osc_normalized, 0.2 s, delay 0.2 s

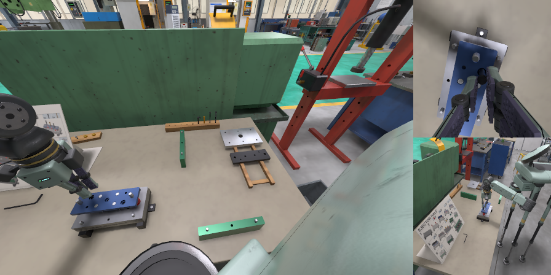R 566 122 142, 1 0 -100, 98 -20 1, 11. Base. Camera 224 -48 504, 61 -42 -67, -57 -82 0

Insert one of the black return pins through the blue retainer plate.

[0.000, 0.000, -0.047, 0.000, 0.000, 0.000, 0.88, 0.000, 0.000, 0.000]
